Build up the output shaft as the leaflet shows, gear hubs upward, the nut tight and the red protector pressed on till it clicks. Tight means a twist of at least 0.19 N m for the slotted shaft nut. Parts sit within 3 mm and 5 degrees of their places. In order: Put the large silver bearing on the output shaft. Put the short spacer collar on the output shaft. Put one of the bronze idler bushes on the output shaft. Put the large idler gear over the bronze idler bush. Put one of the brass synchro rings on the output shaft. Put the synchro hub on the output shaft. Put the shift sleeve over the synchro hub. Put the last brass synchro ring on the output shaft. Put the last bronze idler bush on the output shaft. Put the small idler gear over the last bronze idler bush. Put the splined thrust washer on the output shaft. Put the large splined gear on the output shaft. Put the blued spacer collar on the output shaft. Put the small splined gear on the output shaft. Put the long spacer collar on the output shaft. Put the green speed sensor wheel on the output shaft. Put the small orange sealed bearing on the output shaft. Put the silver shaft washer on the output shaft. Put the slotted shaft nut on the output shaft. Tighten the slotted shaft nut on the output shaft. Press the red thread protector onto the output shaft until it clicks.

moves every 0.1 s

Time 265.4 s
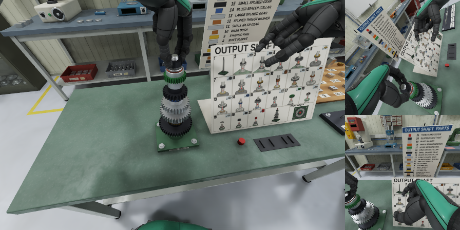C548 R550534321439579507511500599032t516515625i515579626m506544574r490540566l479539560e625530231 L501534319500600500436500423025t516474624i524434625m506434625r490457556l478458551e411524291

L500499499499556499500t501478494i499511497
L500499499500556499500
L500499499500556499500
L500499499500556500500
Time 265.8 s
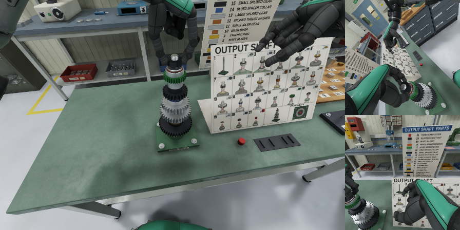C548 R550534321439579507511500599032t516515625i515579626m506544574r490540566l479539560e625530231 L501534319500600500401500490025t516474624i524434625m506434625r490457556l478458551e411532292

L500499499500556500500t501484496i499507498m500508497
L500499499500557500500t500495499i500503499m500503499
L500499499500549499500t500501500i500499500m500499500e532490510
L500499499500510500500t500501500i500499500m500499500e499487499
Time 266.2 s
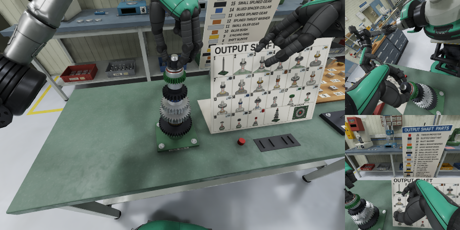C548 R550534321439579507511500599032t516515625i515579626m506544574r490540566l479539560e625530231 L501534319500600499417501556028t516477625i524433625m506434625r490457556l478458551e424533297

L499499499501467501500t500501500i500498500m500498500
L498500499500443501500t500501500i500497500m500497500
L499500499500437500500t500503500i500496500m500496500e459491481
L500500500501436499500t500502500
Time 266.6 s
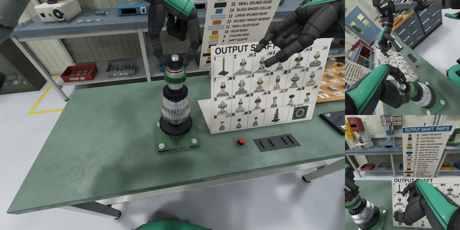C548 R550534321439579507511500599032t516515625i515579626m506544574r490540566l479539560e626530231 L501534319499600499401499485034t515479625i524429625m506429625r490457556l478458551e412529292

L501500500501437499500
L501499499501437499500m500498500r500502503l500502502
L501499500501437500500t500496500i500502500m501503500r500503510l501503509
L501499500501437500500t500494500i500504500m501505500l501502508e520470505
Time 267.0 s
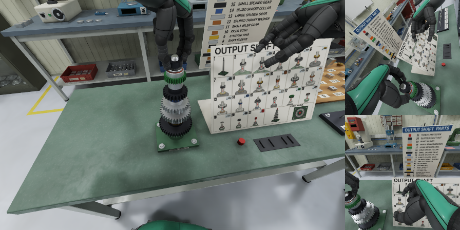C548 R550534321439579507511500599032t516515625i515579626m506544574r490540566l479539560e625530231 L501534319500600499448499415032t515477625i524429625m506430625r490460563l479461557e408521290

L501499500501445500500t500494500i500504500m500505500
L501499500501485500500t500495500i499504500m500501500
L500499500501530500500t500495499i499501500m500504499
L498500500501556500500t501486496i499505499m500509497r500499498l500500498
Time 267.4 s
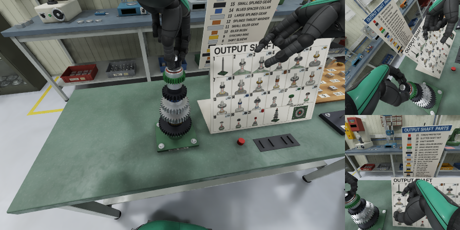C548 R550534321439579507511500599032t516515625i515579626m506544574r490540566l479539560e625530231 L501534319500600499451499413026t516473625i523433625m507431626r490460566l479461559e411518290

L497500501501562499500t501478492i499509497m499513495r500500497e481525494
L499499501501563499500i499510497r500500497l501500497
L499499501500563499500t498480493i499511497m499514495r500500497
L500499502500563499500t498479493r500500497l501499498
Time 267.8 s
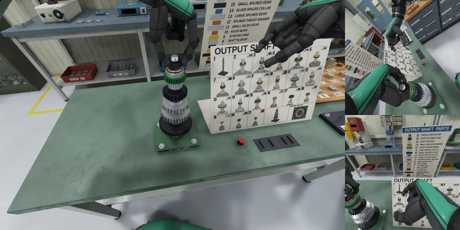C548 R550534321439579507511500599032t516515625i515579626m506544574r490540566l479539560e625530231 L501534319499600499402499481023t518472624i524434625m506433625r490460562l479461556e408527290

L500499502500563499500t498484495i499508498m500510496r500500498l500500498
L500499502500563499500t499494499i499502500m500503499r500500501l500500501
L500499502500555499500t500500499i500499500m500499500e541499515
L501499501500514499500t500501500i500498500m500499500
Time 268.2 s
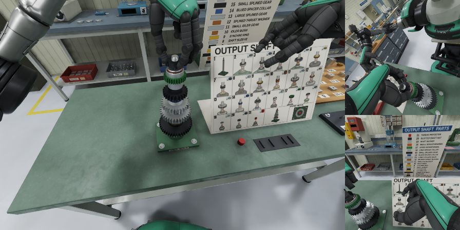C548 R550534321439579507511500599032t516515625i515579626m506544574r490540566l479539560e625530231 L501534319500600500417500556027t519474624i524433625m506432626r490460562l479461557e422531297

L501499500500470500500t499501500i500498500m500498500
L499500499500444500500t498501500i500497500m500497500e459496484
L499500499500438500500t499501500i500497500m500496500
L500500499500437500500
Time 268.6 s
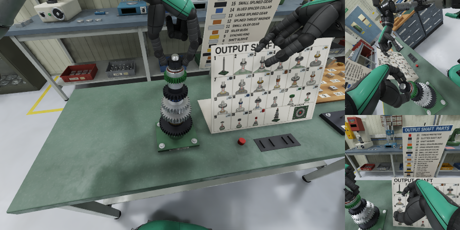C548 R550534321439579507511500599032t516515625i515579626m506544574r490540566l479539560e626530231 L501534319499600499401499484032t518476624i524429625m506428625r490460562l479461557e411528292

L502499499500437500500t500501500m500499500
L501499499501438500500t499502500r500500502l500500501
L501499499501438500500t497498500i500502500m501503500r500500504l500500503e507472499
L500499500501438500500t497496500i500504500m500505500
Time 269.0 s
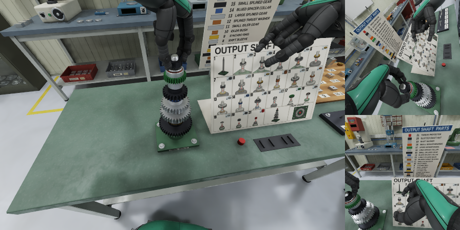C548 R550534321439579507511500599032t516515625i515579626m506544574r490540566l479539560e625530231 L501535319500600499448499414031t516476624i524430625m506429626r490460565l479461559e407520289

L501499500501445500500i500504500m500505500
L501500500501485501500t500499500i500505500m500505500
L500500500500530501500t501493498i499503499m500505498r500500499l500500499e484512495
L498500500500557500500t502483495i499507498m500509496r500500497l500500497
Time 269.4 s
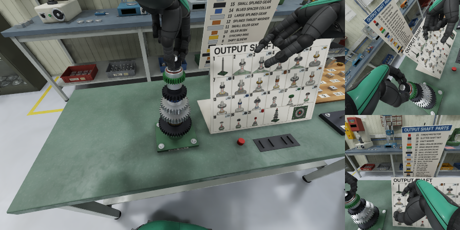C548 R550534321439579507511500599032t516515625i515579626m506544574r490540566l479539560e625529231 L501534319500600499451499413025t516473624i524434625m506432625r490460566l479461559e410517290

L497499500500562500500t502475492i498509497m500511495
L498499501501563500500t500477492i498510497r500500497l501500497
L500499501500563499500t499478493i498512497m499513495r500500497
L500499502500563499500t498478493r500500497l501499498
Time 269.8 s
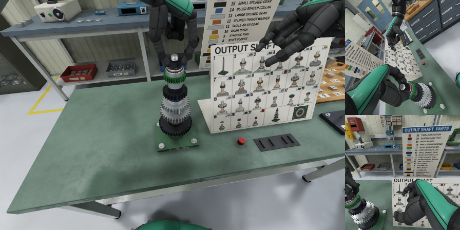C548 R550533321439579507511499599032t516515625i515579626m506544574r490540566l479539560e625530231 L501534319499600500402499481023t518472624i523434625m506433625r490460562l479460556e407527290

L500498502500563499500t498483495i499508498m500510497l500500498e531510516
L500498502500563499500t499494498i500502499m501503499r500500501l500500501
L501499501499556499500t500500499i500499500m501499500
L501499501499516499500t500501500i500499500m500499500
